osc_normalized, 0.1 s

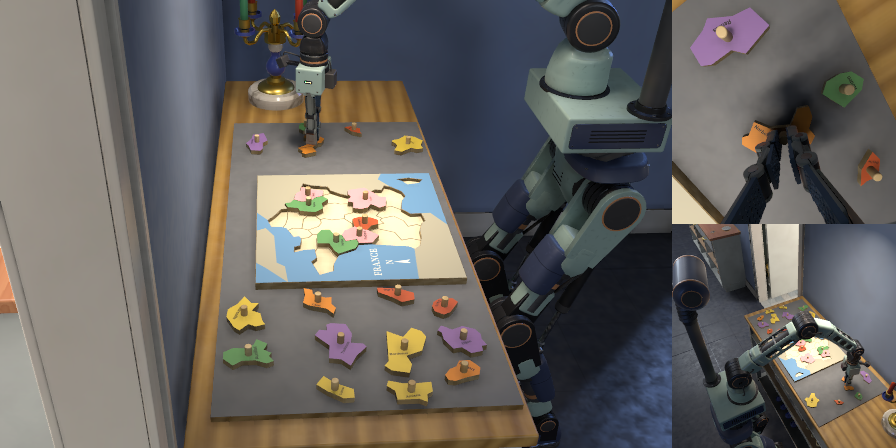R 595 -113 847, 0 -1 -100, -31 -95 1, 10. Base. Camera 692 1477 1650, -8 -83 -55, -100 8 3

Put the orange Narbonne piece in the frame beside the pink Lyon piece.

[0.000, 0.000, 0.037, 0.000, 0.000, 0.000, 1.00, 0.000, 0.000, 0.000]
